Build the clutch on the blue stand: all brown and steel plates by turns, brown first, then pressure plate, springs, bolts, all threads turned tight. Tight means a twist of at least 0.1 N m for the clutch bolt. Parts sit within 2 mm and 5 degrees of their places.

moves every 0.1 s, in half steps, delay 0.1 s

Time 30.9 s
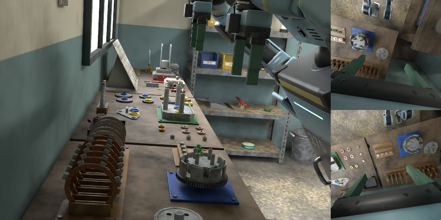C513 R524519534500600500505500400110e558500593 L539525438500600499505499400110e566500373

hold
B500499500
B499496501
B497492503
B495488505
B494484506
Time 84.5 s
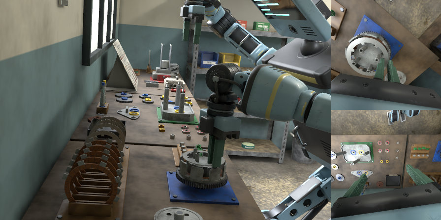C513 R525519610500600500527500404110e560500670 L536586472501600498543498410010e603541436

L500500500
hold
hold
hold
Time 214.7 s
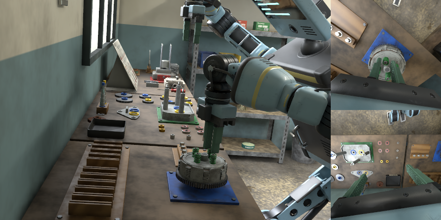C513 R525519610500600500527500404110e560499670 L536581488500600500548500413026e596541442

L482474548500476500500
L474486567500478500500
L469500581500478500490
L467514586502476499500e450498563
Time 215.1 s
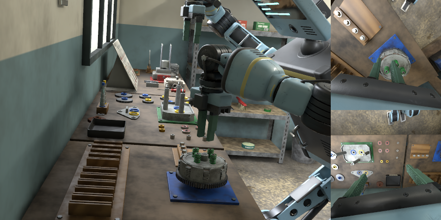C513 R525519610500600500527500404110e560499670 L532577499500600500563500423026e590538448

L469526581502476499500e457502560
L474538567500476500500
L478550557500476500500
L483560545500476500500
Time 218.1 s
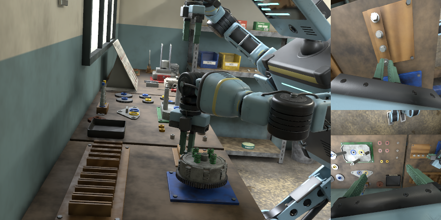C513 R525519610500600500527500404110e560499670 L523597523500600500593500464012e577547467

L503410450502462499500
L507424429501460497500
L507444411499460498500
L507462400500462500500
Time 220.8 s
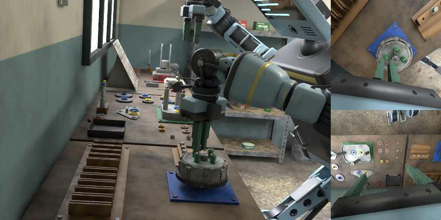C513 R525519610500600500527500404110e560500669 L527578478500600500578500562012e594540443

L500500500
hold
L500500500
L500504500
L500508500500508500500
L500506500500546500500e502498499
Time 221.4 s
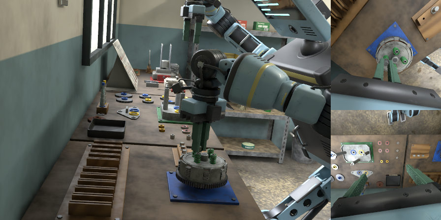C513 R525519610500600500527500404110e560500669 L527579478500600500578500562012e594540443

L500504500500586500500
L500504500498606501500
L500504500499610503500e503496497
L500504500499610503500
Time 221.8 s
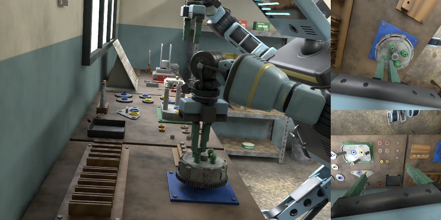C513 R525519610500600500527500404110e560499670 L527579478500600500599500515012e594540444

L500504500499610503500
L500504500499610503500
L500504500499610503500e500500500
L500504500497610503500
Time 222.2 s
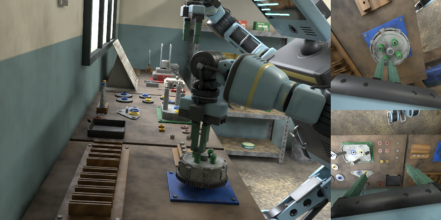C513 R525519610500600500527500404110e560499670 L527579478500600501579500439012e594540443

L500504500497610503500
L500504500499610503500e503496497
L500502500498610501500
L500502500498610501500
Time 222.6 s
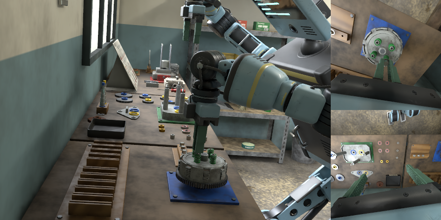C513 R525519611500600500527500404110e560500670 L526579478500600500510500401012e594539443

L500502500499610503500
L500502500499610503500e502498499
L500502500499610503500
L500502500498610501500
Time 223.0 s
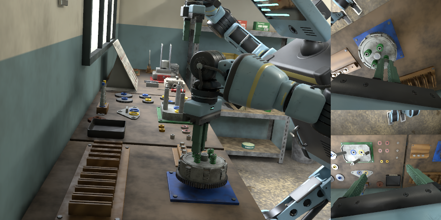C513 R525519610500600500527500404110e560499669 L526579478500600500435500424012e594539444

L500502500498610501500e502498499
L500502500499612503500
L500502500497610503500
L500502500497610503500
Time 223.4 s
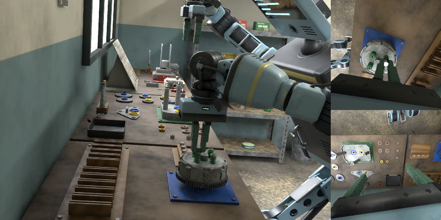C513 R525519610500600500527500404110e560499670 L527579478501600501400501496012e594539444

L500502500499602503500e502496499
L500502500499566503500
hold
hold
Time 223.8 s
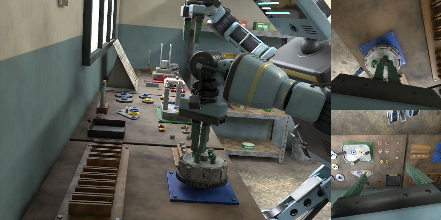C513 R525519610500600500527500404110e560499670 L527580478501600500418501557012e594538444

hold
L499498498501498502512
L499494498501488502500
L499494498500450500500
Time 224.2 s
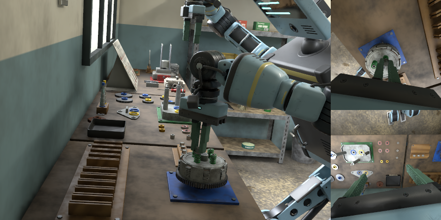C513 R525519610500600500527500404110e560499670 L527579478501600500421500561020e594538444

L500498500500412500500
L500500500502392499500e501498497
L500500500502390499500
L500498500501388497500
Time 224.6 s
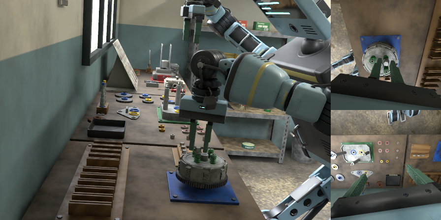C513 R525519610500600500527500404110e560499670 L527579478500600500401500510024e594538443

L501498502501388497500
L500500500502388499500e502498499
L500500500502390499500
L500500500502388499500
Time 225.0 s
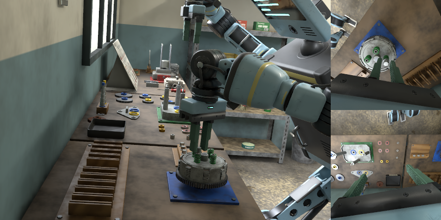C513 R525519610500600500527500404110e560499669 L527579478500600500425500434024e594539443

L500502500501388497500e500500500
L498500501502388499500
L500500500502388499500
L500500500502390499500
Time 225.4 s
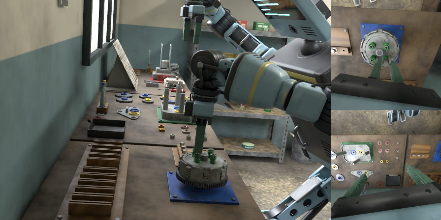C513 R525519610500600500527500404110e560500669 L527579478500600500497500400024e594539443

L500500500502390499500e500496500
L500500500501388497500
L500500500502388499500
L500500500502388499500
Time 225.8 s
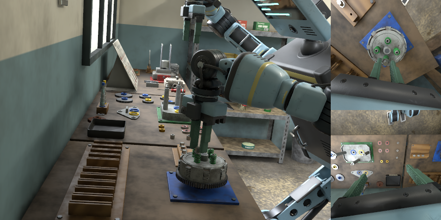C513 R525519610500600500527500404110e560499669 L527579478500600500571500430024e594539443

L500500500502388499500e502498499
L500500500504388498500
L500500500502396499476
L500502500502430499500
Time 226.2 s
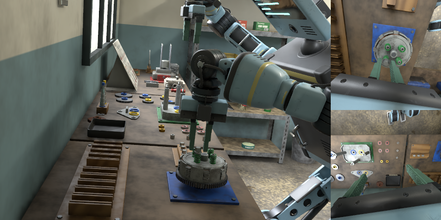C513 R525519610500600500527500404110e560499670 L527579478500600500600500494024e594539443

L500500500500470500500
L500500500500490500500
L500500500500502500500
L500500500500542500500e500494500
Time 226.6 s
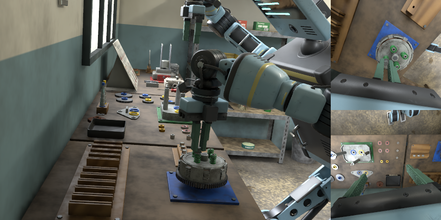C513 R525519610500600500527500404110e560499670 L527579478500600500593500537012e594539443

L500500500498588501500
L500500500498610501500
L500500500498612501500e500498500
L500500500499614503500
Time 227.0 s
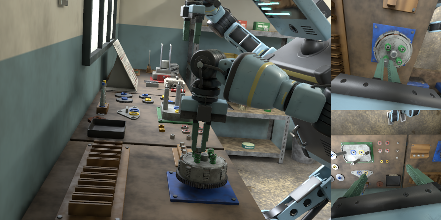C513 R525519610500600500527500404110e560499670 L527579478500600500599500486012e594539444

L500500500499614503500
L500500500499614503500e500496500
L500500500499614503500
L500500500499614503500
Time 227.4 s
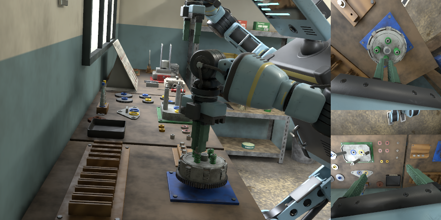C513 R525519610500600500527500404110e560499670 L527579478501600500555500417012e594539444

L500500500499612503500
L500500500499612503500e505496496
L502500499499614503500
L502500499499614503500
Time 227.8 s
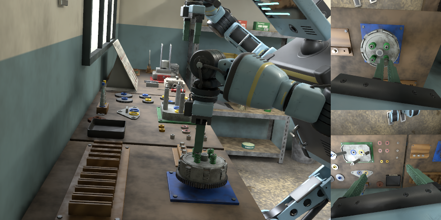C513 R525519610500600500527500404110e560499670 L527579478500600500486501401012e594539444

L502500499499614503500e500498500
L500500500499614503500
L500500500497614503500
L500500500497614503500e498498501
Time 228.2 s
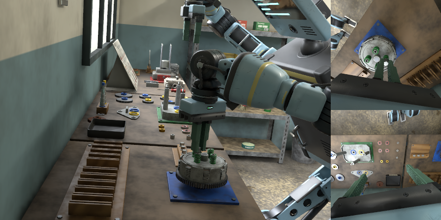C513 R525519610500600500527500404110e560499670 L527579478500600501411501453012e594539443

L502500499496614502500
L502500499499612503500
L500500500499606503500e500498500
L500500500499568503500
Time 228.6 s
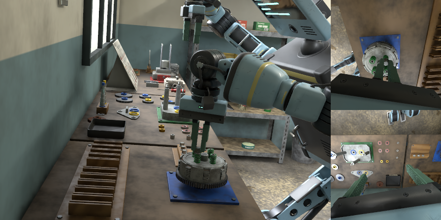C513 R525519610500600500527500404110e560499670 L527579478500600501406500534012e594539443

hold
hold
L500500500500500500500
hold
hold
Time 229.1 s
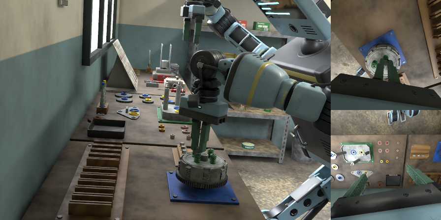C513 R525519610500600500527500404110e560499670 L527579478500600500421500561012e594538443

L500500500500498500512
L500500500500490500500
L500500500500452500500
L500500500500412500500
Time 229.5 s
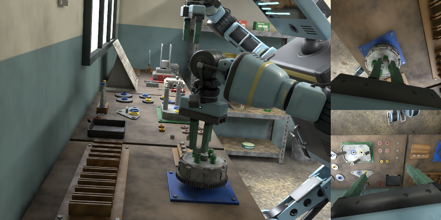C513 R525519610500600500527500404110e560499670 L527579478500600500416500555024e594538444

L500500500502392499500e503498497
L500500500502388499500
L499500498501388497500
L500498500501388497500
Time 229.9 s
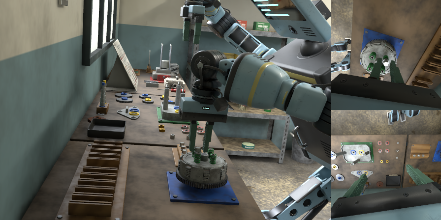C513 R525519610500600500527500404110e560500669 L527579478500600500402500480024e594539443

L500500500502388499500e502496499
L500500500502390499500
L500500500502390499500
L500502500501388497500
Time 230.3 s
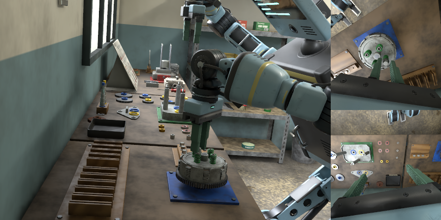C513 R525519610500600500527500404110e560499670 L527579478500600500448500415024e594538443

L500500500502388499500e498498501
L500500500502388499500
L500500500502388499500
L500500500504388498500e498498501
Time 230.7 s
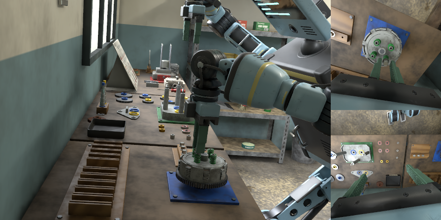C513 R525519610500600500527500404110e560499670 L527579478500600500517500402024e594539443

L500500500502388499500
L500500500502388499500
L501500502502390499500
L500500500501390497500e502498499
